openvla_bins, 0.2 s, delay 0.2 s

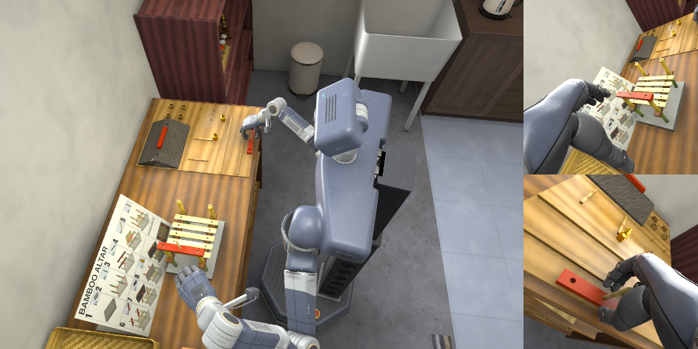R -49 -178 1685, 0 53 85, -99 -10 7, 29, tips 15 25 124, 24 69 126, 6 69 125, -10 40 66, -21 39 59. L -162 306 963, -14 35 93, 56 80 -22, 96, tips 15 12 123, 21 -106 124, 4 -106 125, -13 -107 122, -28 -104 102. Base. Camera 1374, 0 -53 -85

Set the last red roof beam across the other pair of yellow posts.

128 130 132 128 127 127 85 128 128 128 128 128 128 128 128 128 128 128 128 128 128 128 128 128 128 128 128 128 255 128 128 128 128 128 128 128 128 128 128 128 128 128 128 128 128 128 128
